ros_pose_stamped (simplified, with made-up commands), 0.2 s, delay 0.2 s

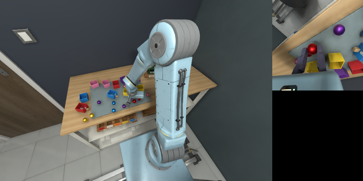R 400 57 67, 0 0 -100, 34 94 0, 27. Base. Camera 14 159 626, 63 -21 -75, -32 -95 0
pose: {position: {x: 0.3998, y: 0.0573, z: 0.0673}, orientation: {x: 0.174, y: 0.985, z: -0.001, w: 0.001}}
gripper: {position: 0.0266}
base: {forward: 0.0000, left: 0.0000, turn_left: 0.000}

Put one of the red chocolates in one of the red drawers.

pose: {position: {x: 0.4195, y: 0.1327, z: 0.0823}, orientation: {x: 0.191, y: 0.981, z: -0.001, w: 0.001}}
gripper: {position: 0.0240}
